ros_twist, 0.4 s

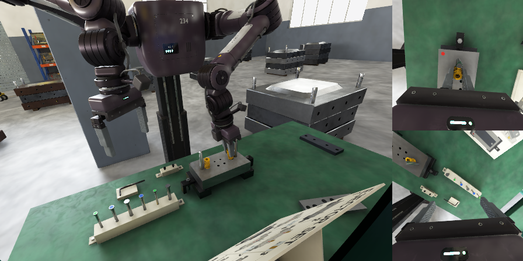R 464 -283 272, 0 0 -100, 64 -77 0, 110. L 440 41 104, -1 21 -98, 100 0 -1, 19. Base. Camera 899 -288 481, -82 36 -45, 43 90 -7

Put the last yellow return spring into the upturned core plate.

right_twist: {linear: {x: -0.001, y: 0.003, z: 0.001}, angular: {x: 0.00, y: 0.00, z: 0.00}}
right_gripper: {position: 0.110}
left_twist: {linear: {x: 0.000, y: -0.005, z: -0.009}, angular: {x: 0.00, y: -0.01, z: -0.01}}
left_gripper: {position: 0.000}
cmd_vel: {linear: {x: 0.000, y: 0.000}, angular: {z: 0.000}}
